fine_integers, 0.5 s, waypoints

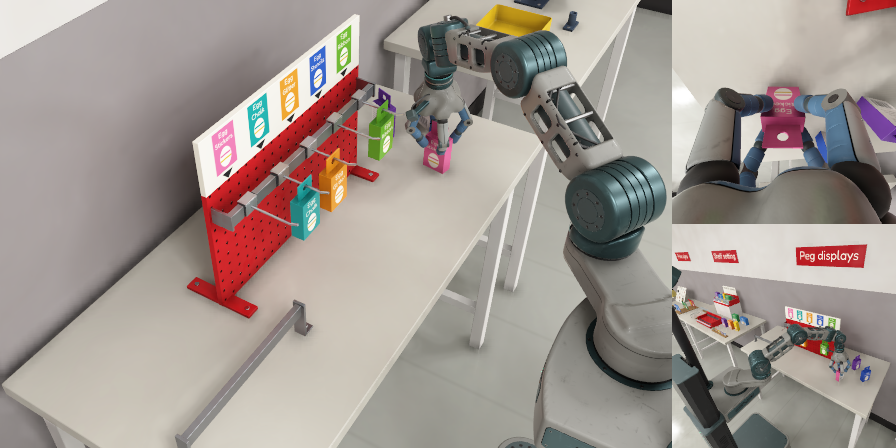R 590 -439 80, -2 -14 -99, 57 -81 10, 47, tips 0 -32 157, 31 0 158, 0 34 158, -33 0 158. Base. Camera 95 866 1073, 37 -64 -67, -87 -50 0
58962,-43883,8017,28795,9029,-972,4696,0,-3232,15733,3133,0,15801,0,3364,15756,-3332,0,15756,0,0,0

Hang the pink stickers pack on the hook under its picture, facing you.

58960,-43875,8031,28795,9035,-971,2677,0,-2468,15475,1678,0,15269,0,1947,15239,-1904,0,15238,0,0,0
